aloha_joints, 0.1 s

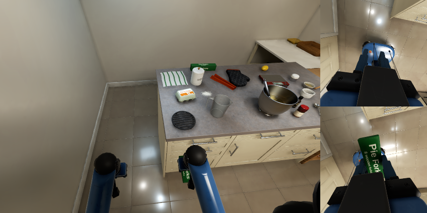R joints -12 -12 132 -2 -111 12, 366 -160 232, 16 0 -99, 0 -100 0, 44. L joints -12 -11 131 -2 -111 11, 369 162 233, 16 0 -99, 0 -100 0, 31. Torso joints 826. Base. Head -6 46. Camera 110 -5 954, 69 -7 -72, -10 -99 0
[-0.211, -0.199, 2.291, -0.033, -1.931, 0.196, 0.33, -0.210, -0.207, 2.296, -0.031, -1.929, 0.201, 0.47, 0.826, 0.000, 0.000, 0.000, -0.100, 0.799]

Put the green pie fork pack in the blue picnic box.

[-0.216, -0.198, 2.291, -0.035, -1.932, 0.199, 0.33, -0.205, -0.208, 2.296, -0.029, -1.928, 0.198, 0.43, 0.826, 0.001, -0.028, -0.001, -0.101, 0.799]
